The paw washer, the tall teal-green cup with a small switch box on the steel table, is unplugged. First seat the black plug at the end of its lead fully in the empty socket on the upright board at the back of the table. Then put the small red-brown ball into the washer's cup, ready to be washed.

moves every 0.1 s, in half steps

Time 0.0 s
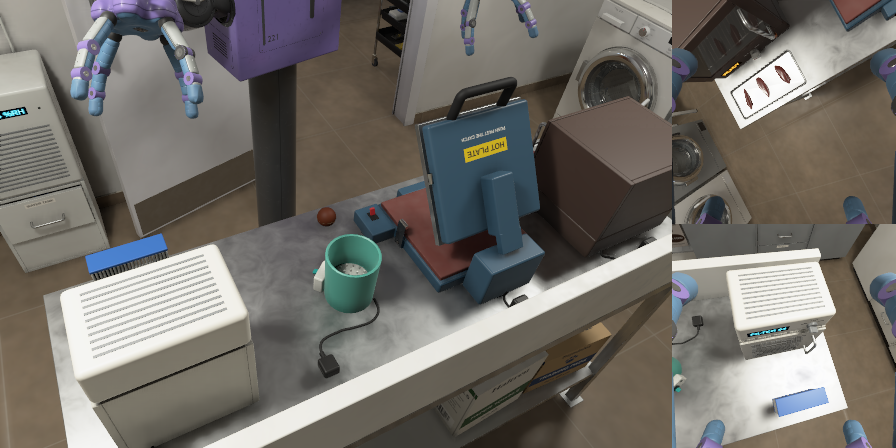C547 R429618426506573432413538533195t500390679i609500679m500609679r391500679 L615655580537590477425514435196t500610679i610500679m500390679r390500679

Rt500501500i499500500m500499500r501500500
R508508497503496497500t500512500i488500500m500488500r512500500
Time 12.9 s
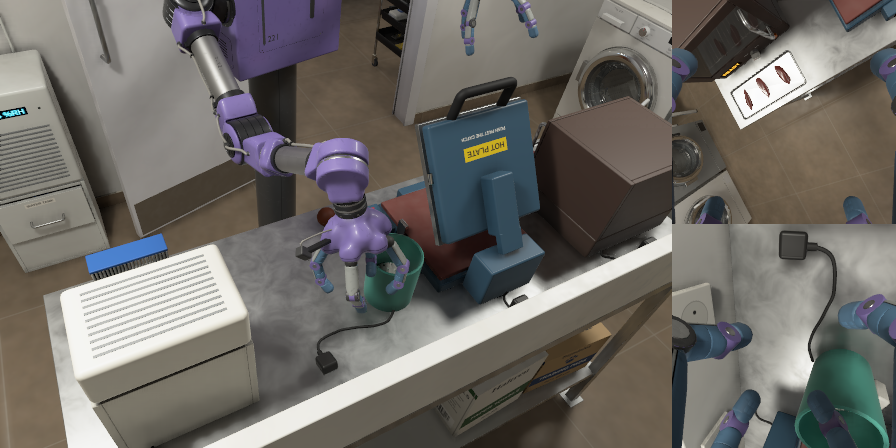C547 R524705401524595480521515597078t500449679i577500679m500547679r454500679 L615655580537590477425514435196t500610679i610500679m500390679r390500679

R436550429503478503500t500512500m500496500r505500500
R438556434501478503500t500505500m500496500r504500500
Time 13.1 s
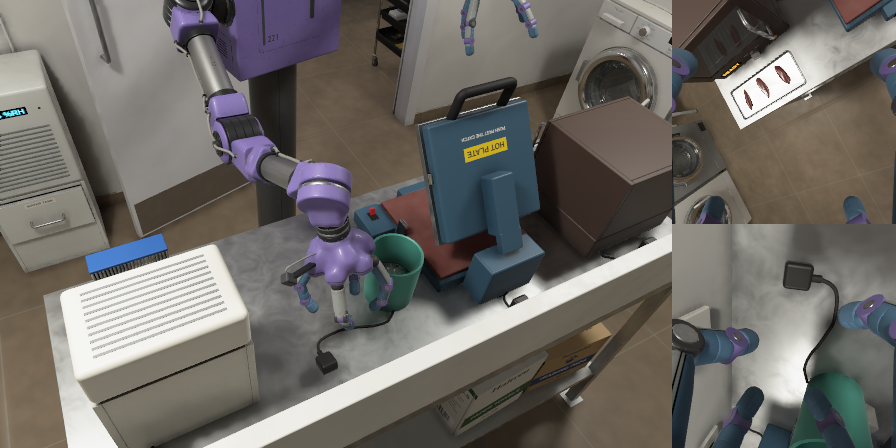C547 R518711394524596484512513598067t500457679i577500679m500543679r457500679 L615655580537590477425514435196t500610679i610500679m500390679r390500679

R438564440500478504500i499500500m501500500r501500500
R442568446499480504500t500502499i493500500m500494499r506500499
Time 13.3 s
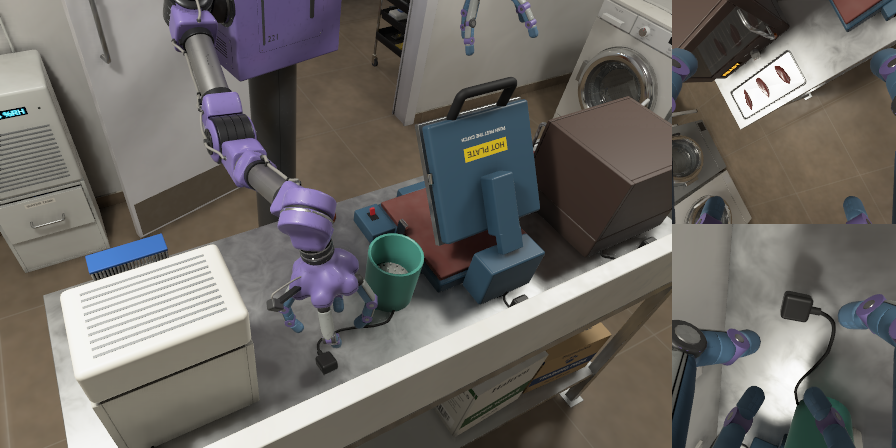C547 R511717388524596487504512599066t500457679i577500679m500542679r458500679 L615654580537590477425514435196t500610679i610500679m500390679r390500679

R458568459499484504500t500503500i496500500m500498500r501500500
R472556474497490503500i488500500
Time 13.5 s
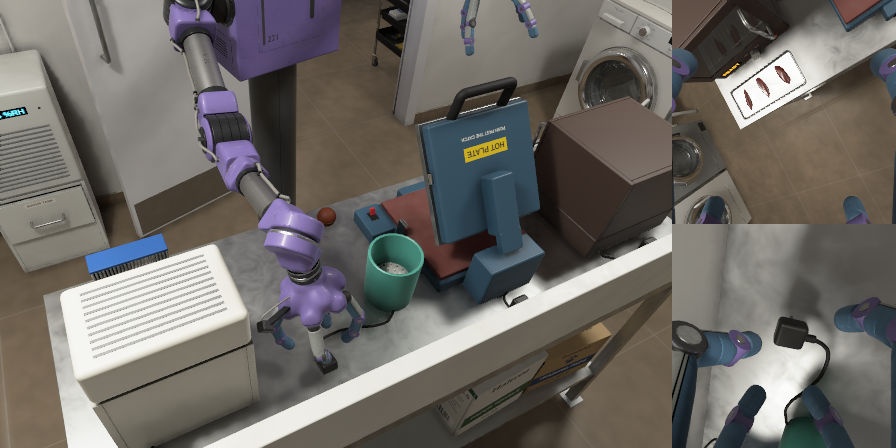C547 R507724384524596488498512599061t500459679i573500679m500540678r461500678 L615654580537590477425514435196t500610679i610500679m500390679r390500679

R488532487i488500500
R495514496i488500499
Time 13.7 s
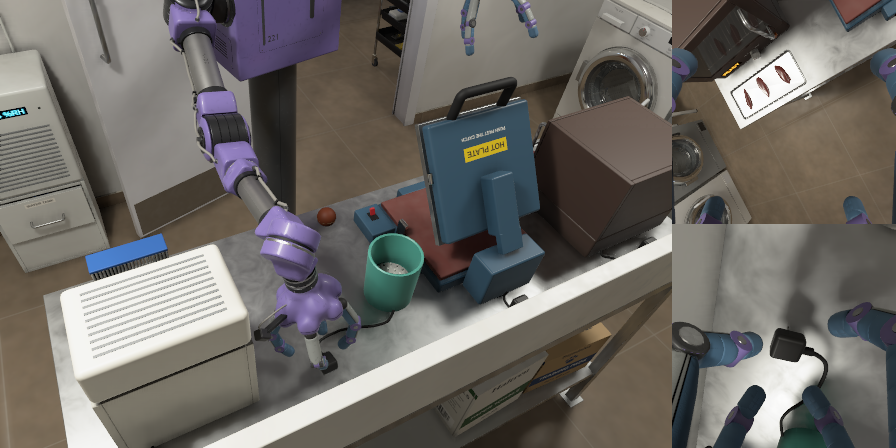C547 R506727383523596488497513599061t500460679i564500679m500540678r460500679 L615655580537590477425514435196t500610679i610500679m500390679r390500679

Ri488500500
R500502500500500500500i488500500
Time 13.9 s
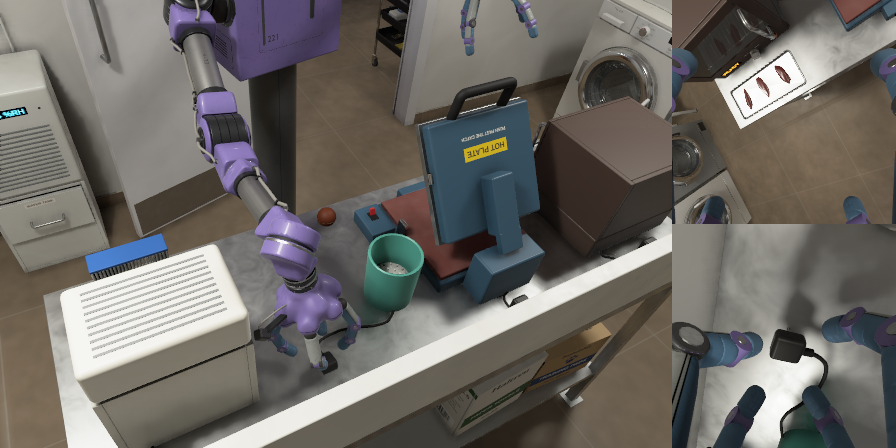C547 R506727383523596487498514599061t500460679i558500679m500540678r460500679 L615655580537590477425514435196t500610679i610500679m500390679r390500679

Ri488500500
Ri488500500
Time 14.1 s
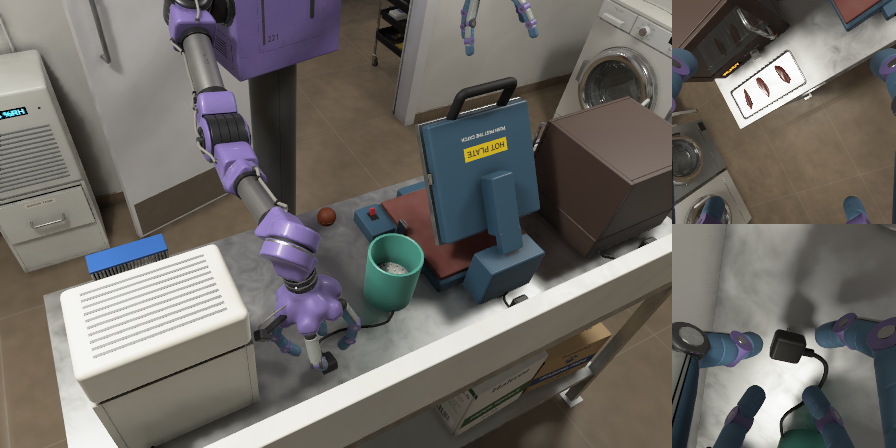C547 R506727383523596488497513599061t500460679i550500679m500540678r460500679 L615655580537590477425514435196t500610679i610500679m500390679r390500679

R501502503497500501500i492500500
R502510512489502500500t500507498i493500498m500491497r509500497
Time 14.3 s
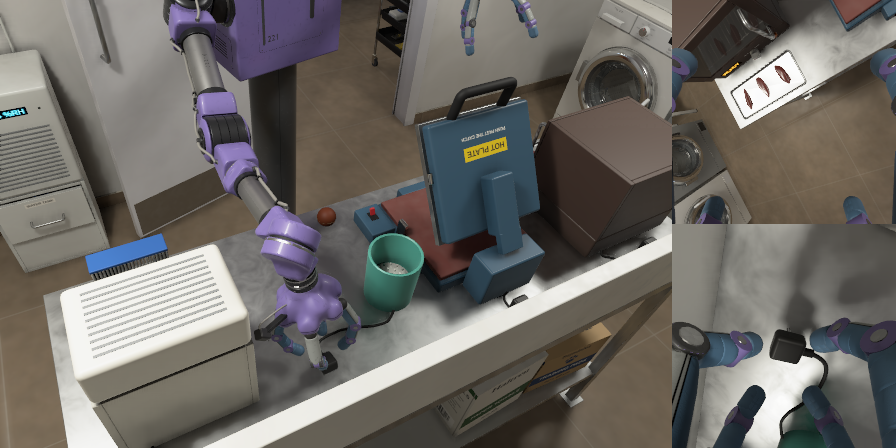C547 R506727383523596486498515599060t500460679i545500679m500540678r460500679 L615655580537590477425514435196t500610679i610500679m500390679r390500679

R505520519483504500500t500499500i495500500m500501500r499500500
R507536514486504498500t500498501r498500501
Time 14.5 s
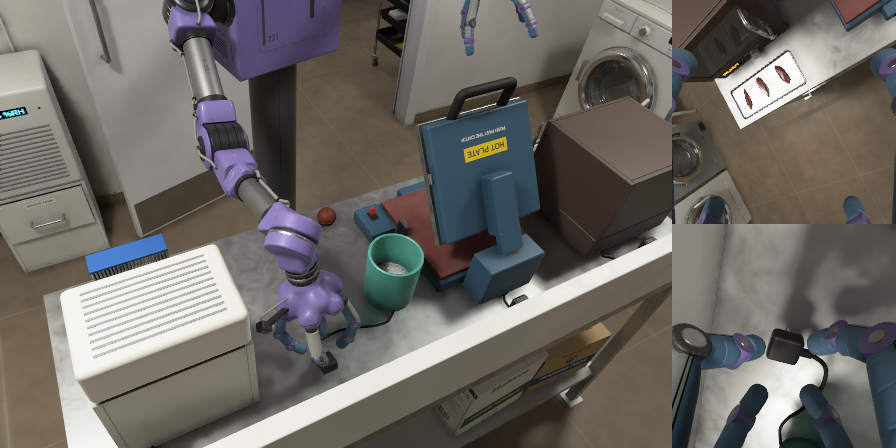C547 R506730385523595479499522598056t500461678i542500678m500537678r462500678 L615654580537590477425514435196t500610679i610500679m500390679r390500679

R512544498t500496501
R512544492m500502501
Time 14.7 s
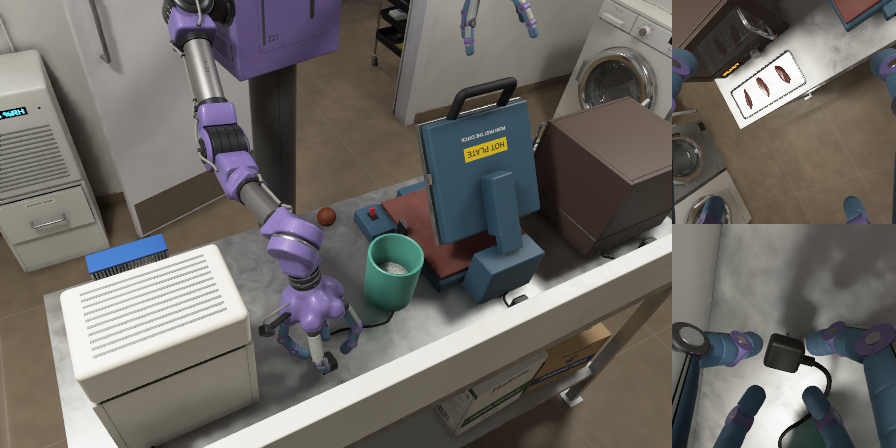C547 R507733385523595478500523597061t500459679i541500679m500540678r460500679 L615655580537590477425514435196t500610679i610500679m500390679r390500679

R509536493
R507528494
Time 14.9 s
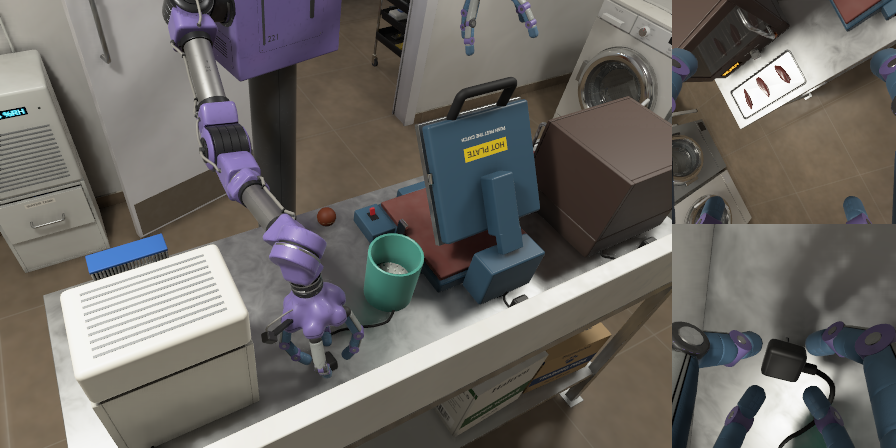C547 R508738384523595478500523597062t500459679i541500679m500541679r460500679 L615655580537590477425514435196t500610679i610500679m500390679r390500679

R504520495
R503512497
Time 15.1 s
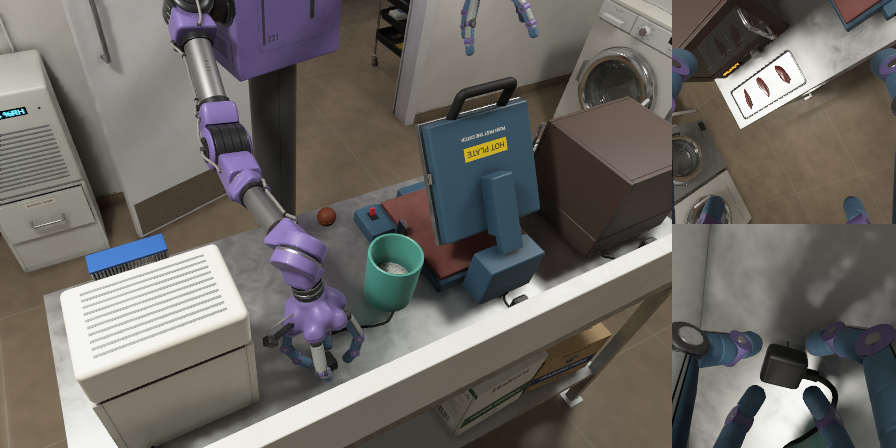C547 R509740383523595478500523597062t500459679i541500679m500541679r460500679 L615655580537590477425514435196t500610679i610500679m500390679r390500679

hold
hold
Rt500505500i495500500m500495500r505500500
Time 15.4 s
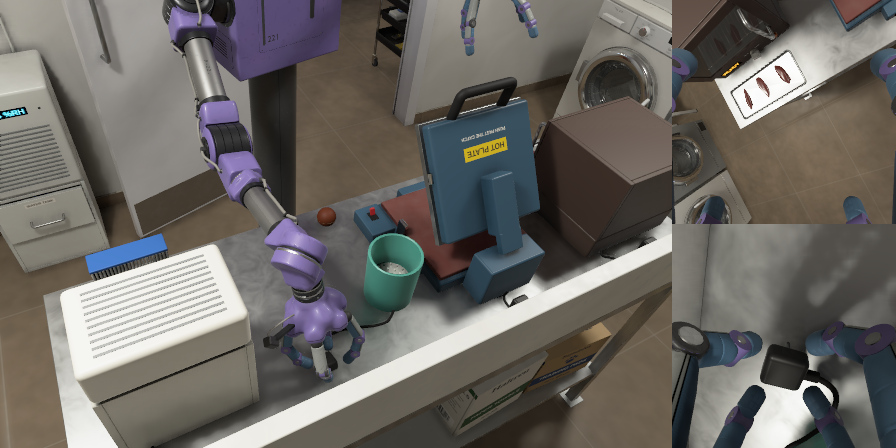C547 R509740383524595478500523597062t500459679i541500679m500541679r460500679 L615655580537590477425514435196t500610679i610500679m500390679r390500679

Rt500512500i488500500m500488500r512500500
Rt500512500i488500500m500488500r513500500
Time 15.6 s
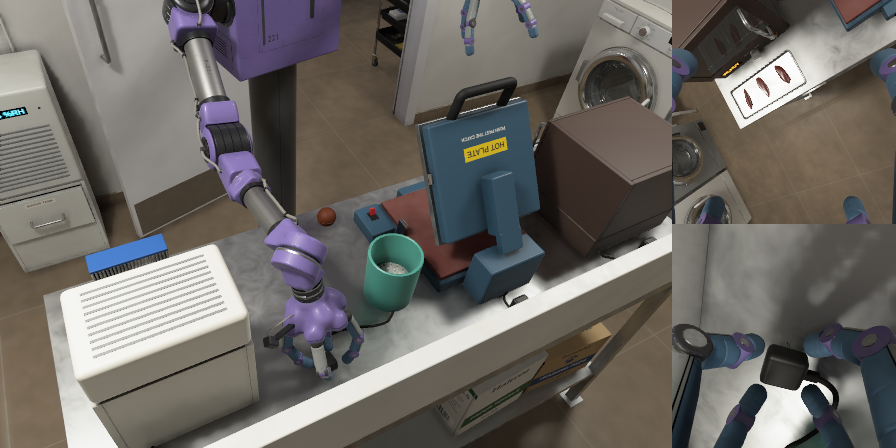C547 R509740383524595478500523597052t500464679i536500679m500536679r464500679 L615655580537590477425514435196t500610679i610500679m500390679r390500679

Rt500512500i487500500m500487500r513500500
Rt500505498i493500497m500493497r509500497
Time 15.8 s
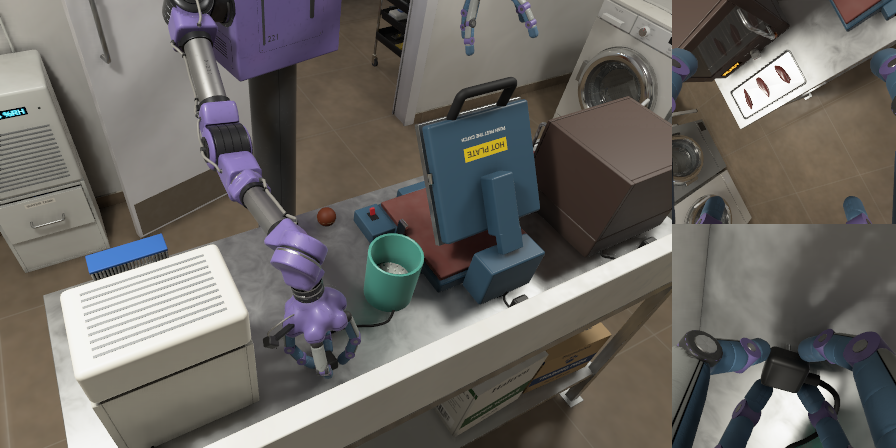C547 R509740383523595478500523597043t500469680i531500680m500532680r472500680 L615655580537590477425514435196t500610679i610500679m500390679r390500679

Rt500519489i473500484m500472484r525500485
Rt500531479i457499468m501455467r541500469
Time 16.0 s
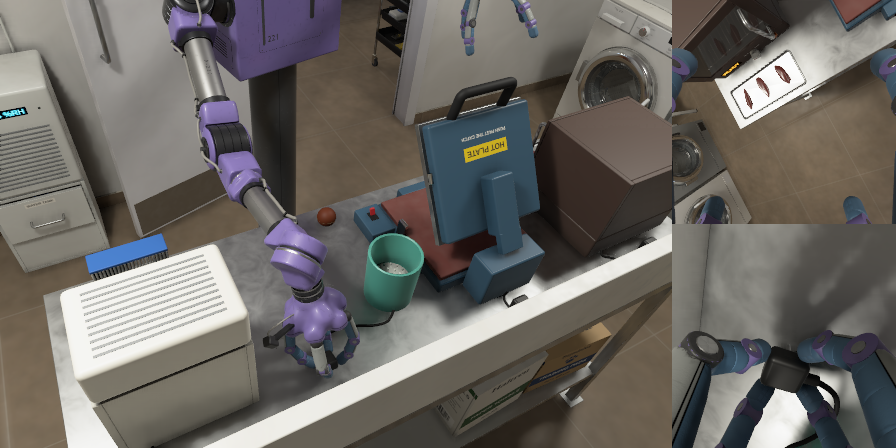C547 R509740383523595478500523597040t500470679i530500679m499530679r474500679 L615655580537590477425514435196t500610679i610500679m500390679r390500679

Rt500530481i459499472m501458471r538501473
Rt500528482i461498474m503460473r536501474
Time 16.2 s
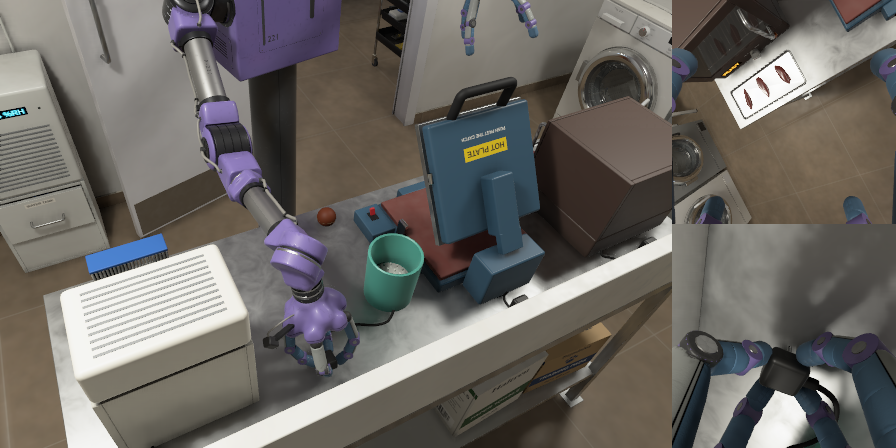C547 R509741383523595478500523597037t500472678i528501678m498529678r475499677 L615655580537590477425514435196t500610679i610500679m500390679r390500679

Rt500531480i458498470m503456469r540502470
Rt500534477i454498465m503452464r544502465
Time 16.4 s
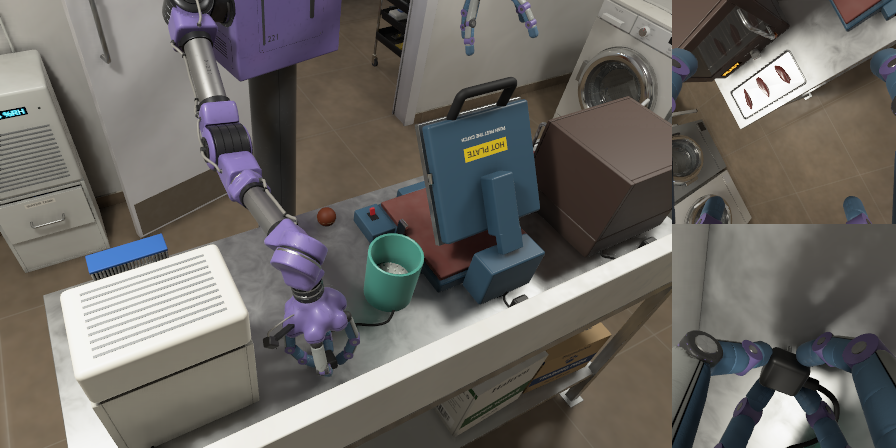C547 R509741383523595478500523597037t500472678i528501678m498529678r475499677 L615655580537590477425514435196t500610679i610500679m500390679r390500679

Rm504452464
Ri454497465r543502466
Rt500528483i461498474m503460473r536501475
Rt500511495i484499492m501483492r515501492
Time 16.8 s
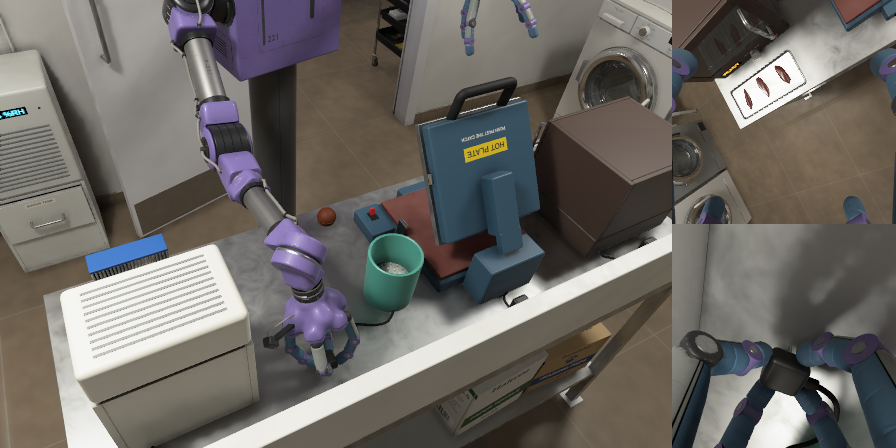C547 R509740383523595478500523597037t500472678i528501678m498529678r475499677 L615655580537590477425514435196t500610679i610500679m500390679r390500679

Rt500499500i501500500m500501500r499500500
Rt500497500i503500500m500502500r498500500
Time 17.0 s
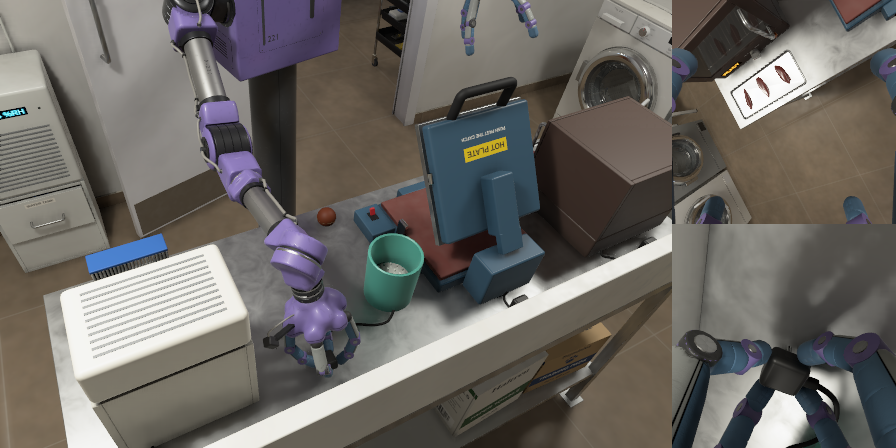C547 R509740383523595478500523597041t500470678i530501678m498531679r473499678 L615655580537590477425514435196t500610679i610500679m500390679r390500679

Rt500496500i504500500m500504500r496500500
Rt500492500i508500500m500508500r489500500
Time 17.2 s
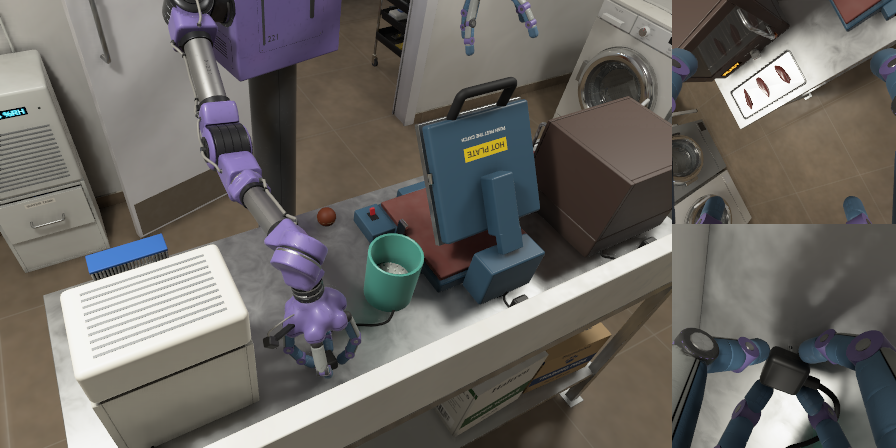C547 R509740383524595478500523597046t500467678i532501678m499533678r471499678 L615655580537590477425514435196t500610679i610500679m500390679r390500679

Rt500492500i509500500m501509500r489500500
Rt500495500i506499500m501506500r492500501
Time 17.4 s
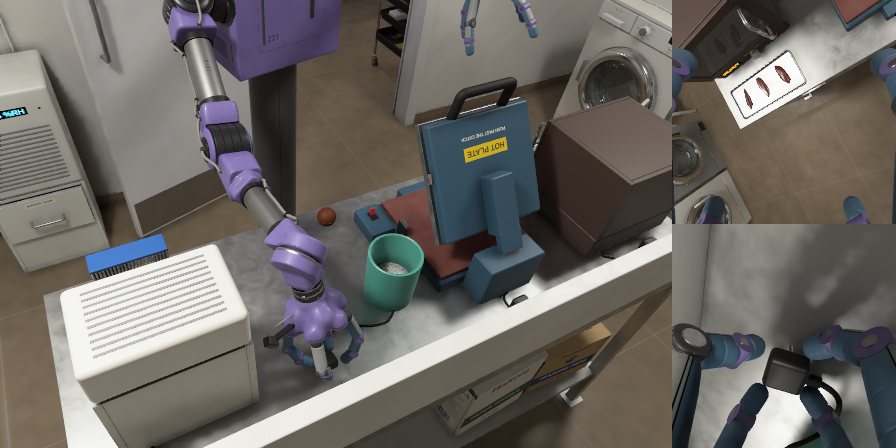C547 R509740383524595478500523597058t500461678i538501678m499539678r463500678 L615655580537590477425514435196t500610679i610500679m500390679r390500679

Rr496500501
R500494500507504505500i501499501
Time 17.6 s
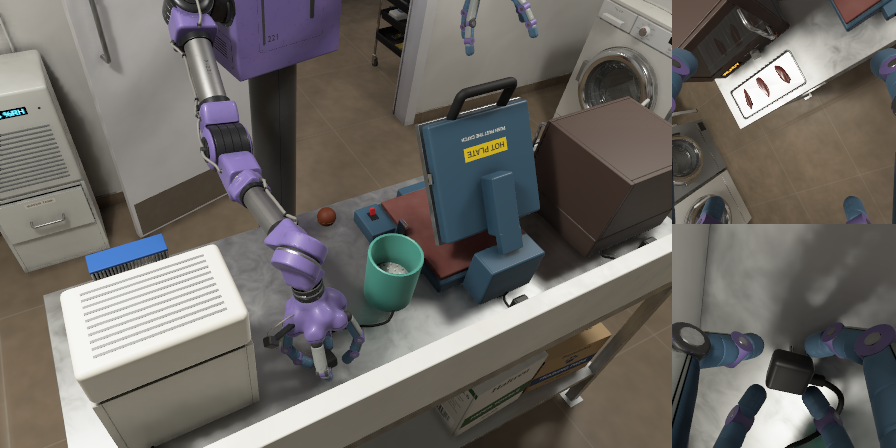C547 R509741383523595478500522597060t500461678i539500678m499540678r461500678 L615655580537590477425514435196t500610679i610500679m500390679r390500679

R500488500513508510500t500499501
R501484498514508512500m501500500
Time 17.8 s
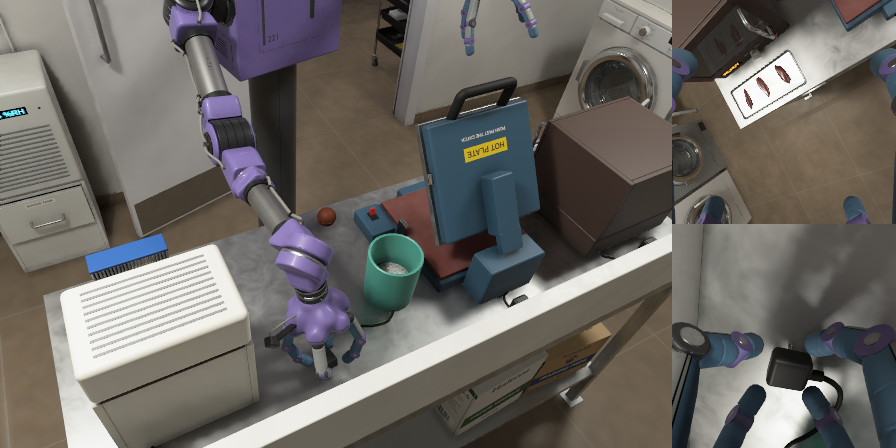C547 R509739383519597483503517598060t500460679i540500679m499540678r461500678 L615655580537590477425514435196t500610679i610500679m500390679r390500679

R500486500514508512500
R500490500510506508500
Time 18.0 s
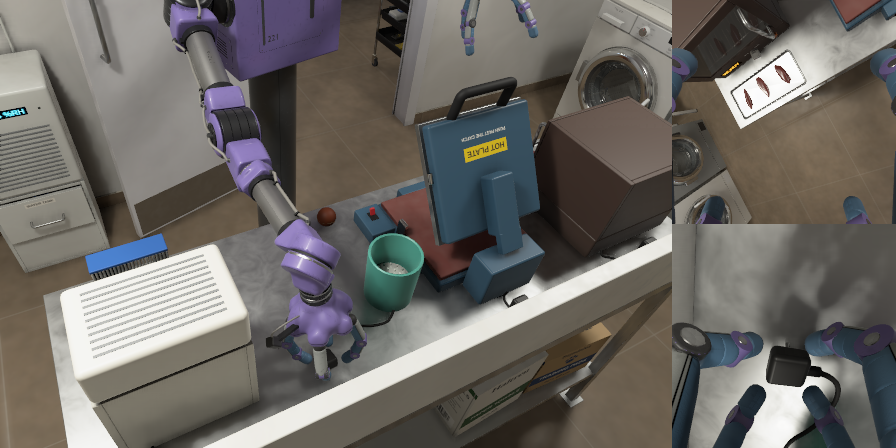C547 R509738383515598487505512599061t500460679i540500679m500540678r461499678 L615655580537590477425514435196t500610679i610500679m500390679r390500679

R499496502505502504500
hold
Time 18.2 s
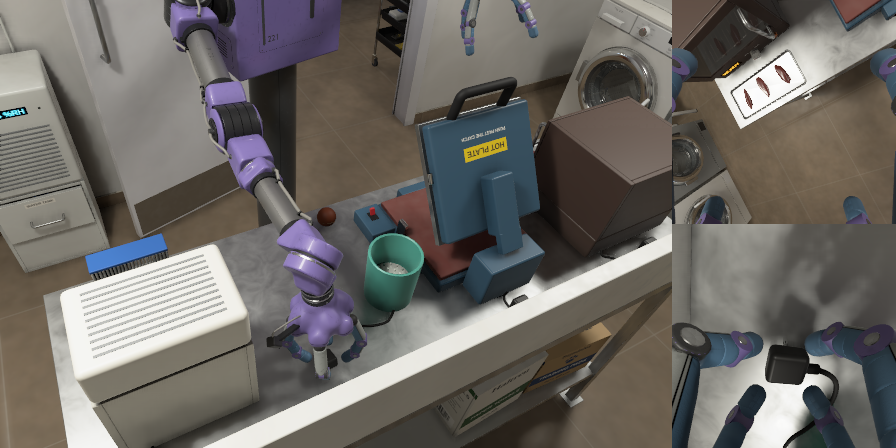C547 R508738384513598488505511599061t500460679i540500679m500540678r461500678 L615655580537590477425514435196t500610679i610500679m500390679r390500679

hold
R502504501499496502500
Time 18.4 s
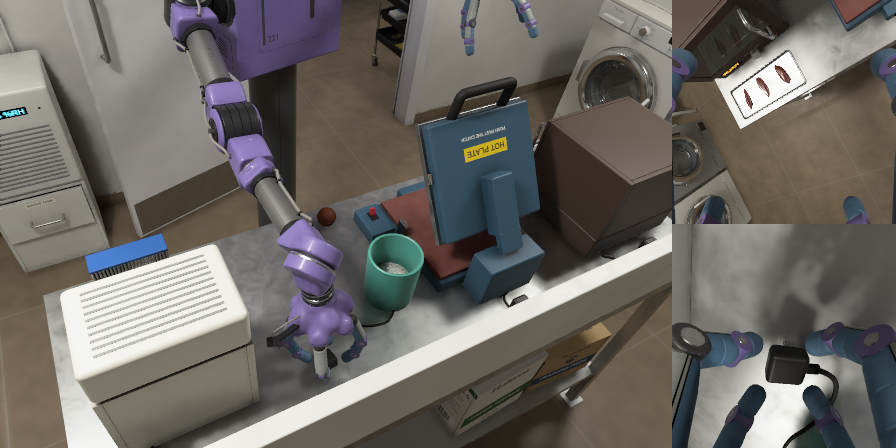C547 R508737384513598488505511599061t500460679i540500679m500540678r461499678 L615655580537590477425514435196t500610679i610500679m500390679r390500679

R501508503499492502500
R501510503499490502500
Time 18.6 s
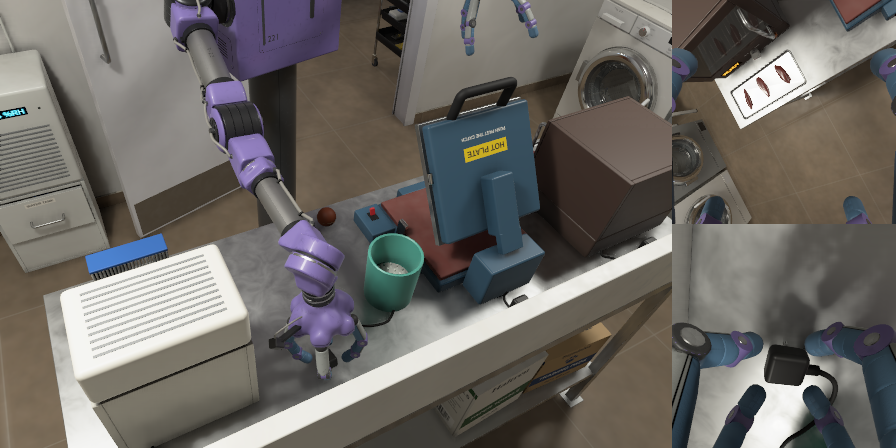C547 R509738384513598488502511599061t500460679i540500679m500540678r461499678 L615655580537590477425514435196t500610679i610500679m500390679r390500679

R500510504499490502500
R501506503
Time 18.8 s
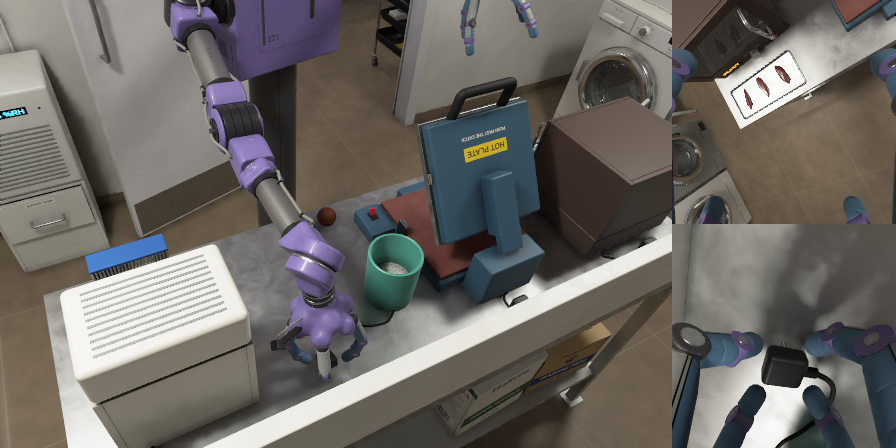C547 R509740384513599489497512599061t500460679i540500679m500540678r461500678 L615655580537590477425514435196t500610679i610500679m500390679r390500679

R499502502500498500500
hold
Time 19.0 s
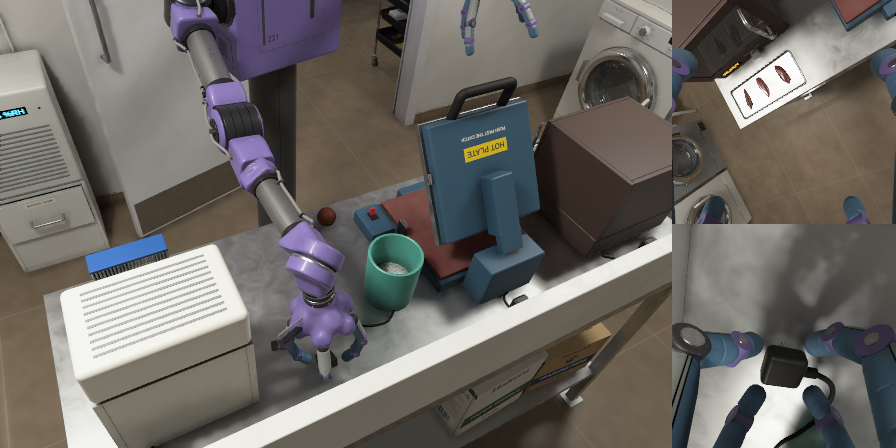C547 R509740384513599489497512599061t500460679i540500679m500540678r461500678 L615655580537590477425514435196t500610679i610500679m500390679r390500679

Rt500507500i494500500m500495501r505501501
Rt500513500i488500500m500489501r511501501
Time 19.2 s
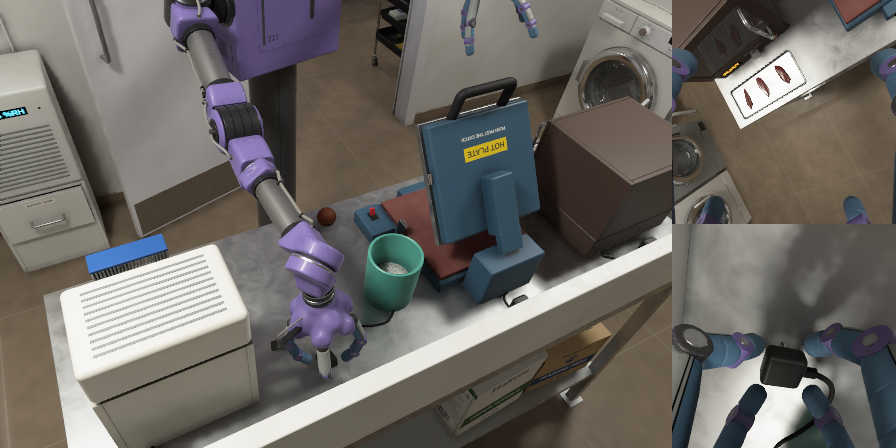C547 R509740384513599489497512599055t500464679i537500679m500538679r463500679 L615655580537590477425514435196t500610679i610500679m500390679r390500679

Rt500513500i487500500m500488500r512500500
Rt500513499i487500499m500486499r514500499
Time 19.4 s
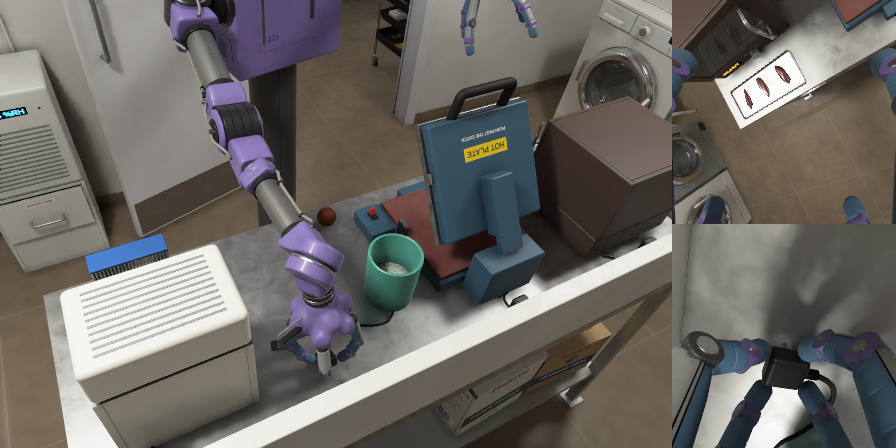C547 R509739384513599489497512599043t500470680i531500680m500533680r471500679 L615655580537590477425514435196t500610679i610500679m500390679r390500679

Rt500508496i491500496m500488495r510500496
Rt500521487i472500482m500468481r527500483
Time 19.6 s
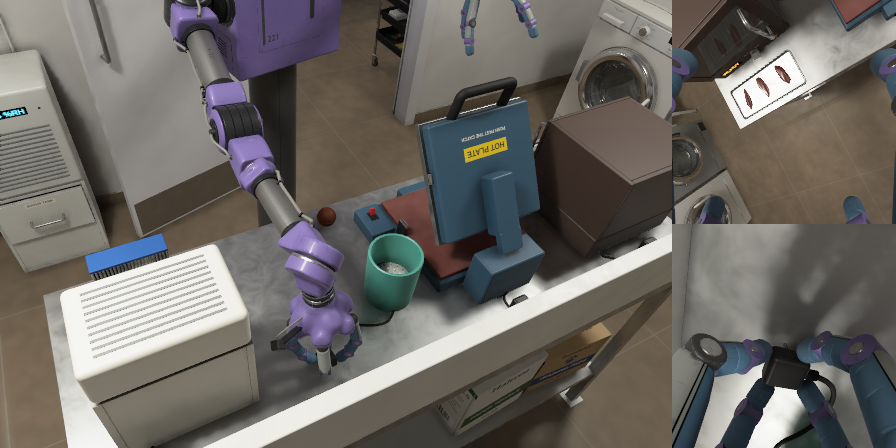C547 R509739384513599489497512599041t500471680i529500680m500532680r473500679 L615655580537590477425514435196t500610679i610500679m500390679r390500679

Rt500534476i455500466m500452464r543500466
Rt500537474i452499462m501449460r547501462
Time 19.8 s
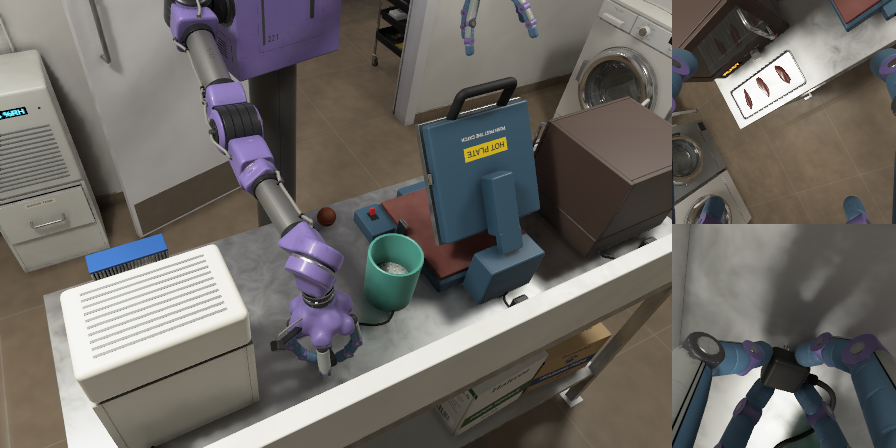C547 R508740384513599489497512599037t500473678i527501677m498530678r474499677 L615655580537590477425514435196t500610679i610500679m500390679r390500679

Ri454499465m503451463r546502464
Ri455498466
Rt500535476m504451463
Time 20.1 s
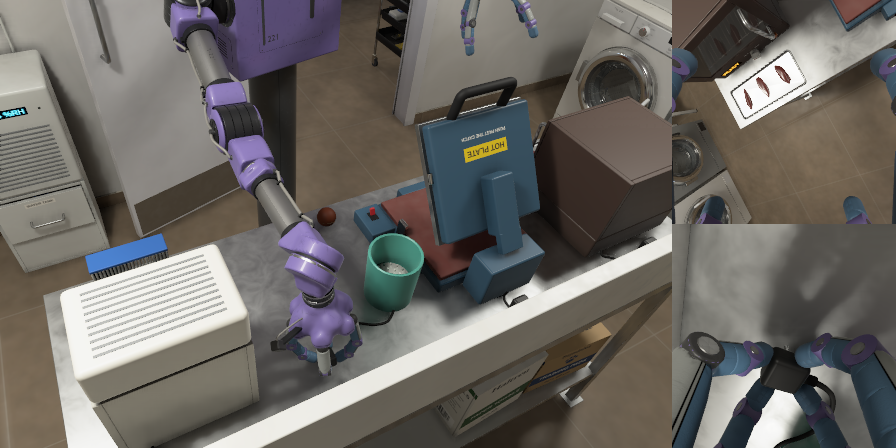C547 R509740384513599489497512599037t500473678i527501677m497530678r474499677 L615655580537590477425514435196t500610679i610500679m500390679r390500679

Ri455497466m505451463
hold
R503498499
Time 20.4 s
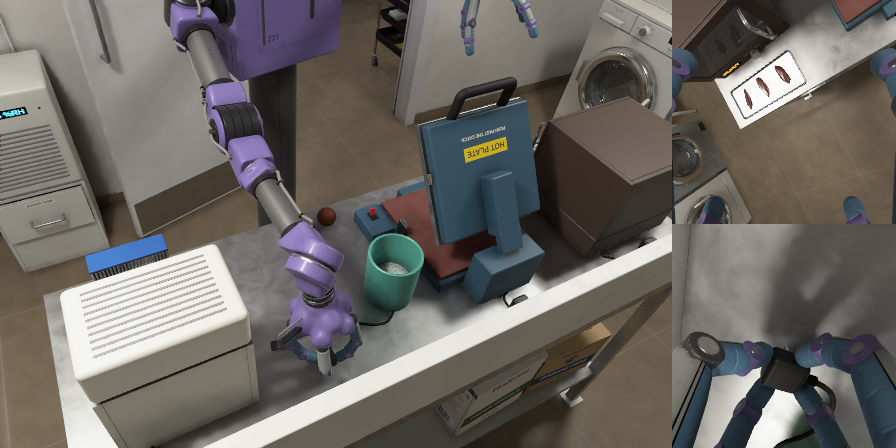C547 R509740384513599489497512599037t500473678i527501677m498530678r475499677 L615655580537590477425514435196t500610679i610500679m500390679r390500679

R505482498496500499500
R511466494493498497500
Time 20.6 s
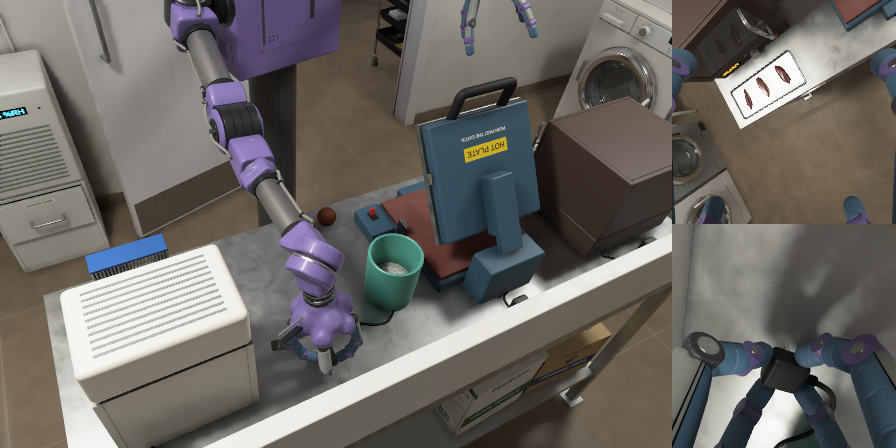C547 R509738384513598488497513599037t500473678i527501677m498530678r475499677 L615655580537590477425514435196t500610679i610500679m500390679r390500679

R525464491483496493500
R539468488475494488500i455496466m506451463r545503465
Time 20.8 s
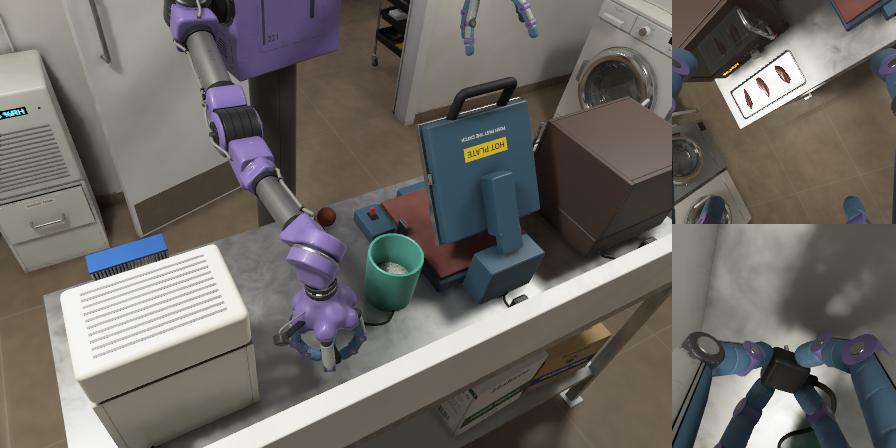C547 R511734383515597483496518598037t500473678i527501677m498530678r475499677 L615655580537590477425514435196t500610679i610500679m500390679r390500679

R544476492470494484500
R543478494468494483500
